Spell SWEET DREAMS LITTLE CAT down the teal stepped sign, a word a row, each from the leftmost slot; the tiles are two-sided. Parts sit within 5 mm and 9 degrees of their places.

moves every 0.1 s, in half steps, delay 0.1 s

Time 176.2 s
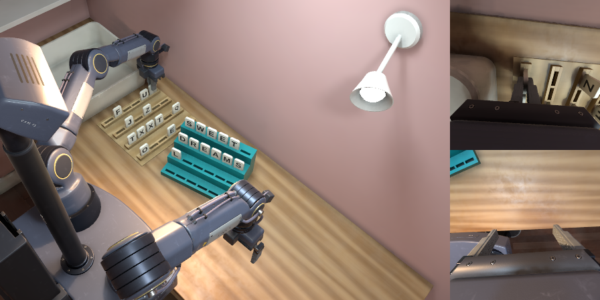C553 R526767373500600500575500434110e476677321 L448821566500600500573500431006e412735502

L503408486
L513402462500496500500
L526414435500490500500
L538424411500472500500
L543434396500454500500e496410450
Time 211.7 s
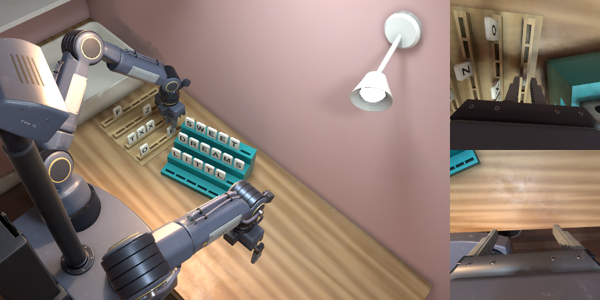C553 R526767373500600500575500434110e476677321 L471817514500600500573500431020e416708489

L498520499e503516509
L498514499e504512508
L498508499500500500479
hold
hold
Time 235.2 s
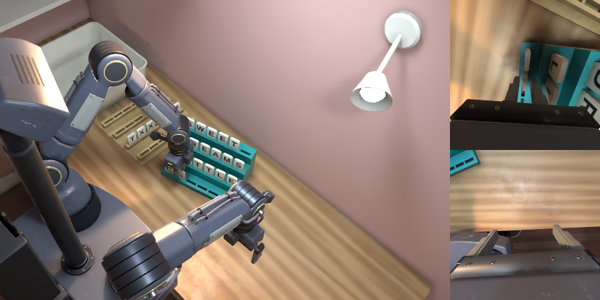C553 R526767373500600500575500434110e476677321 L481816464500600500546500589021e436691460

L417458523500546500500e410468525
L405476534500574500500e405480538
L409486539500594500500e408490541
L418494542499602502500
L420498549499606502500
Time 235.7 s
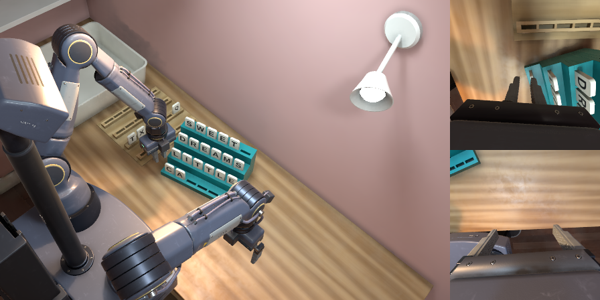C553 R526767373500600500575500434110e476677321 L461808472501600500587499549021e413686468

L425506555500606500500
L431512561500604500500
L437518568502604501500
L446520575502598501500
L451526578500582500500
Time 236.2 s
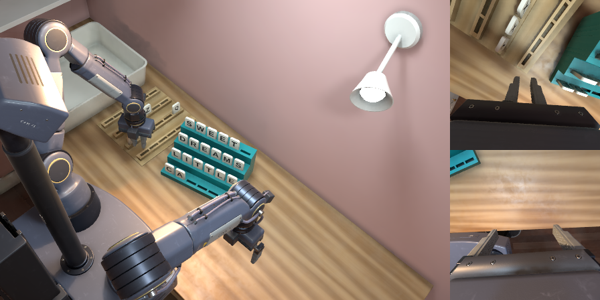C553 R526767373500600500575500434110e476677321 L443811487500600500592500460021e397690477

L459526573500556500500
L471522556500530500500e476528528
L482514536e485520518
L492506516e495510509
Le500502500
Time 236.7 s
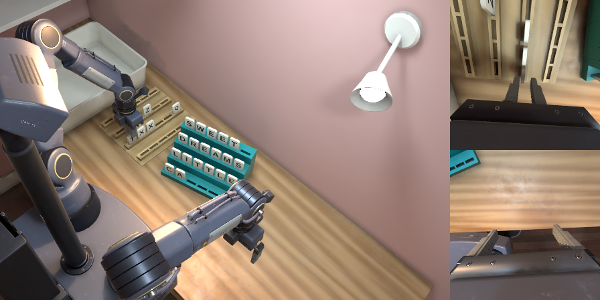C553 R526767373500600500575500434110e476677321 L435817502500600499572499431021e391696483

hold
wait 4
L501498498
hold
hold
hold
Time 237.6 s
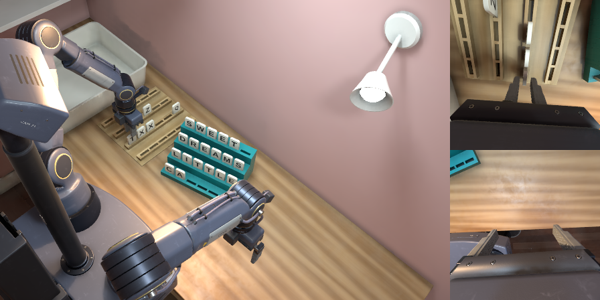C553 R526767373500600500575500434110e476677321 L436816502500600500573500431021e391696483

L499512497
L497526497
L497536497
L499538497
L500530500502500501500
L500518500502500501479
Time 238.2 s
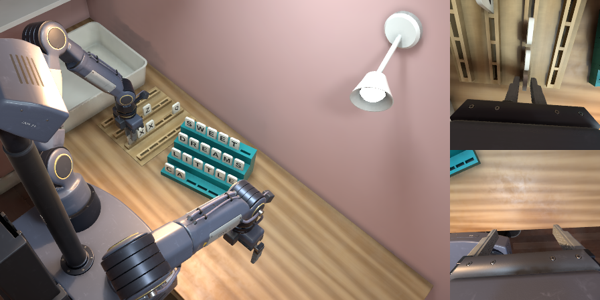C553 R526767373500600500575500434110e476677321 L435824502500600500573500431021e395701487

hold
L499500497
hold
hold
hold
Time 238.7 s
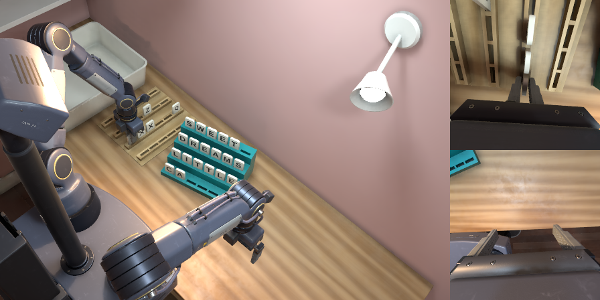C553 R526767373500600500575500434110e476677321 L435826502500600500573500431007e396701487

hold
L499484497
L501466496
L512440489
L527422477500504500500
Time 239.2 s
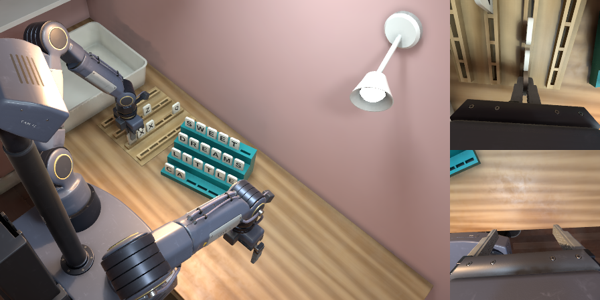C553 R526767373500600500575500434110e476677321 L436819501500600500573500431007e394697484

L552418458500520500500
L572424442500536500500e509474473
L583438435498554499500
L586446432498568499500
L589458428500576500500
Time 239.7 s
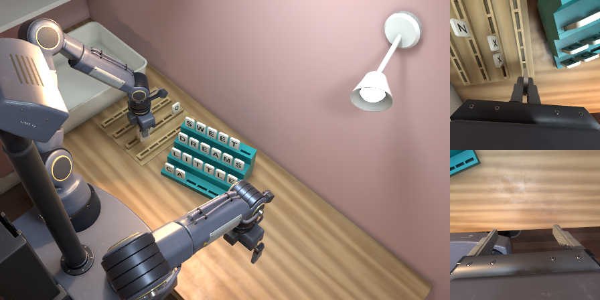C553 R526767373500600500575500434110e476677321 L454801488500600500544500410007e396691477

L592470425500580500500
L592486427500580500500
L591498429500578500500
L592512427500574500500e586542520
L589526428500568500500
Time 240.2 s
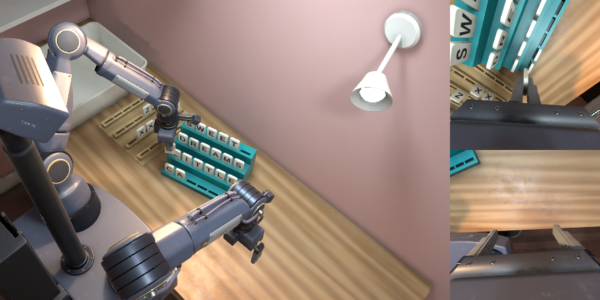C553 R526767373500600500575500434110e476677321 L478799469499600500475500403007e414697481

L578542437500546500500
L561556451501524498500
L537572470
L515578486
L501562498
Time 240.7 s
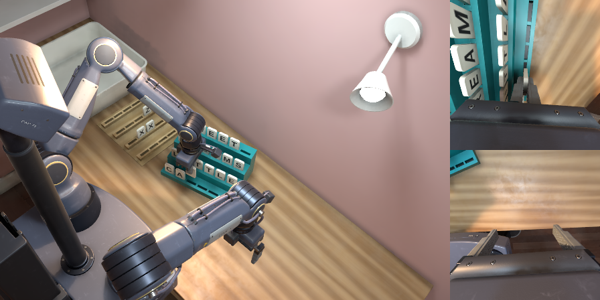C553 R526767373500600500575500434110e476677321 L492814459499600501453500412007e434709482

L497538501
L497518501
hold
L498498499
hold
hold
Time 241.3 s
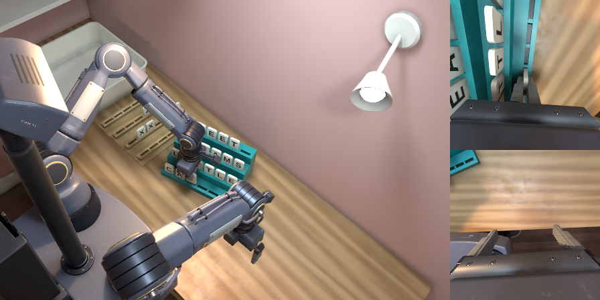C553 R526767373500600500575500434110e476677321 L492820459500600500454500411007e436712482

hold
hold
L497498501
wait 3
L498502499
L498506499500502500500
L498508499
L497510501
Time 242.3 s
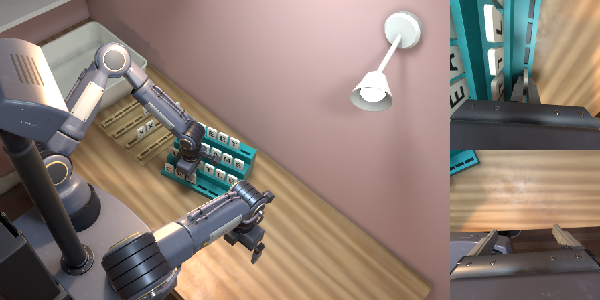C553 R526767373500600500575500434110e476677321 L492820459500600500453500412007e436712482

L497510501
L498510499e502514507
L498510499e502514507
L498512499e503510503
L498508499
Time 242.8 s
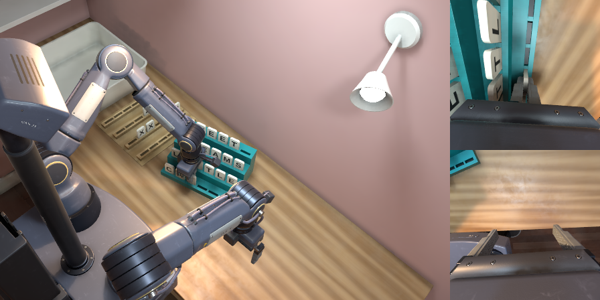C553 R526767373500600500575500434110e476677321 L492823459500600500453500412007e437715483

L498506499500500500514
hold
hold
hold
hold
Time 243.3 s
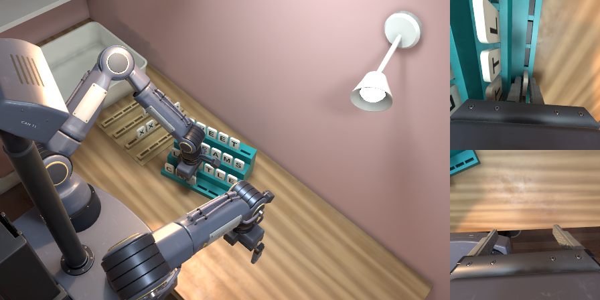C553 R526767373500600500575500434110e476677321 L492825459500600500453500412021e438715483

hold
L500484500
L502466501
L503438503
L505418504500494500540
L507404504500472500540
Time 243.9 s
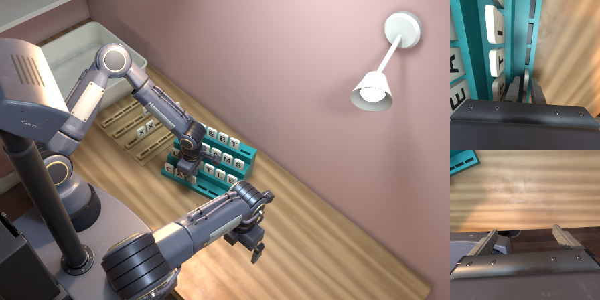C553 R526767373500600500575500434110e476677321 L493816460500600500453500412021e434709482

L507400504500446500540
L507398504500426500540e469448473
L509396505500418500540
L509404505500424500540
L508416503500438500540
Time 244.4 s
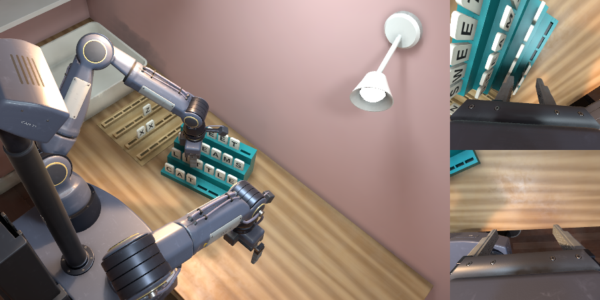C553 R526767373500600500575500434110e476677321 L495790461500600500506500400058e426696474

L504442501500464500540
L501462503500484500530
L499482502
L498492499
hold
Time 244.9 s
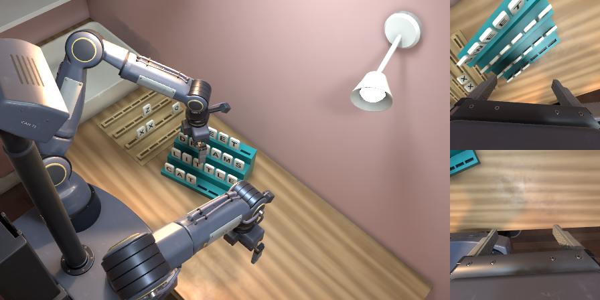C553 R526767373500600500575500434110e476677321 L497779461500600500529500404110e424693471

hold
hold
hold
hold
hold
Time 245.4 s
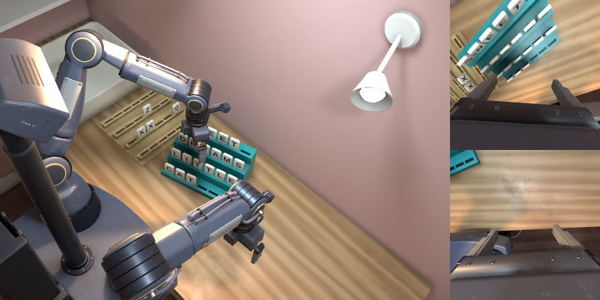C553 R526767373500600500575500434110e476677321 L496779461500600500529500404110e424693471

hold
hold
hold
hold
hold
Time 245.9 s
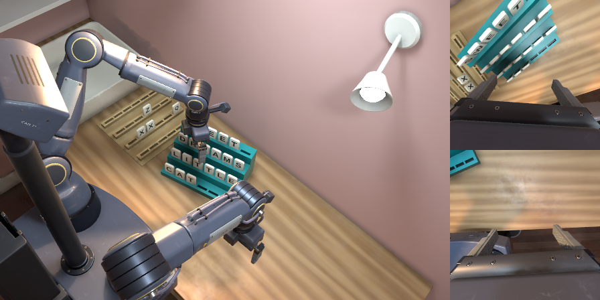C553 R526767373500600500575500434110e476677321 L496779461500600500529500404110e424693471

done
